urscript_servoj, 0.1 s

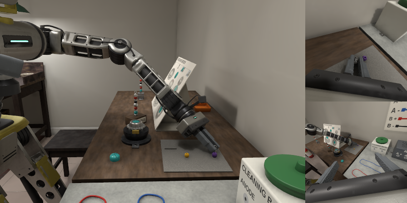R joints -10 47 61 129 -69 89 -28, 321 -336 313, 66 65 -38, 73 -68 9, 110. L joints 85 9 -134 51 -125 -3 62, 686 37 22, 65 -49 -58, -60 -80 1, 13. Torso joints 391. Base. Camera 544 -606 346, -8 96 -27, 100 8 0
servoj([-0.1825, 0.8131, 1.0659, 2.2528, -1.2001, 1.5478, -0.4906]) # right
rq_move(0) # right
servoj([1.4907, 0.1608, -2.3432, 0.8894, -2.1761, -0.0443, 1.0805]) # left
rq_move(224) # left
set_torso([0.391])
set_base([0.000, 0.000, 0.0000])

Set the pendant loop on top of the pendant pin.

servoj([1.4965, 0.1629, -2.3439, 0.8961, -2.1746, -0.0421, 1.0810]) # left
rq_move(233) # left
set_base([0.000, 0.000, -0.0001])
